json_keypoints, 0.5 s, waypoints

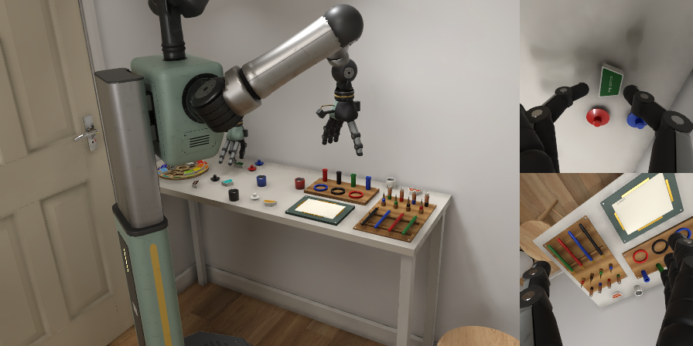R 523 -155 274, 0 0 -100, 0 100 0, 126, tips 0 -75 145, 23 74 147, 0 74 147, -23 74 147. L 459 513 47, -3 -1 -100, 85 53 -3, 39, tips 0 29 145, 23 -102 129, 0 -28 146, -23 -100 132. Base. Camera -399 -1347 797, 43 82 -38, 88 -48 -6
{"right": {"points": [523.0, -155.2, 393.8, 523.3, -228.0, 273.6, 523.2, -81.9, 273.9], "thumb": [0.0, -75.3, 145.1], "index": [23.0, 73.7, 146.7], "middle": [0.0, 73.7, 146.7], "ring": [-23.0, 73.7, 146.7]}, "left": {"points": [462.7, 513.6, 166.9, 483.7, 528.2, 46.0, 433.9, 497.3, 47.8], "thumb": [0.0, 28.8, 145.1], "index": [23.0, -102.3, 129.3], "middle": [0.0, -27.6, 146.2], "ring": [-23.0, -99.8, 131.7]}, "base": [0.0, 0.0, 0.000]}

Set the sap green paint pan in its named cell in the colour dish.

{"right": {"points": [522.0, -155.3, 394.2, 522.3, -228.1, 274.0, 522.3, -82.0, 274.4], "index": [23.0, 73.6, 146.8], "middle": [0.0, 73.6, 146.8], "ring": [-23.0, 73.6, 146.8]}, "left": {"points": [467.0, 513.9, 164.1, 490.7, 525.9, 43.4, 439.3, 497.1, 44.8], "thumb": [0.0, 28.7, 145.2], "index": [23.0, -102.5, 129.4], "middle": [0.0, -27.7, 146.1], "ring": [-23.0, -102.4, 129.1]}}
